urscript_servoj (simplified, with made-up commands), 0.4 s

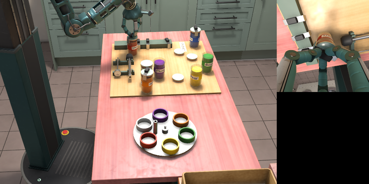R joints -35 9 112 17 -84 158, 381 253 129, 0 0 -100, -48 -88 0, 11, tips 0 -11 149, 13 7 151, -13 8 151. Torso joints 813. Base. Camera 757 -1255 962, -18 77 -61, 98 22 -2
servoj([-0.6165, 0.1510, 1.9575, 0.2920, -1.4663, 2.7544])
rq_move(236)
set_thumb([0.000, -0.011, 0.149])
set_index([0.013, 0.007, 0.151])
set_middle([-0.013, 0.008, 0.151])
set_torso([0.813])
set_base([0.000, 0.000, 0.0000])

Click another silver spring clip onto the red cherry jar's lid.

servoj([-0.6162, 0.1417, 1.9068, 0.2943, -1.4149, 2.7385])
rq_move(218)
set_thumb([0.000, 0.011, 0.135])
set_index([-0.022, -0.012, 0.123])
set_middle([0.020, -0.011, 0.123])
set_base([0.000, 0.000, -0.0002])
